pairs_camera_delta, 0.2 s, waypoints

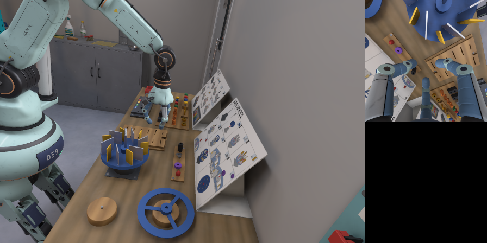R -97 2 803, -15 87 46, -44 -48 76, 46, tips 0 -31 147, 27 15 146, -27 15 146. Base. Camera 569, 14 -87 -47

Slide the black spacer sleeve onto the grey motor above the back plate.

position x=+44 y=+20 z=+36 rotation rx=+0.5 ry=-0.6 rz=-0.7 grip=+1 thumb thumb_x=+0 thumb_y=-1 thumb_z=+0 index index_x=+0 index_y=+0 index_z=+0 middle middle_x=+0 middle_y=+0 middle_z=+0
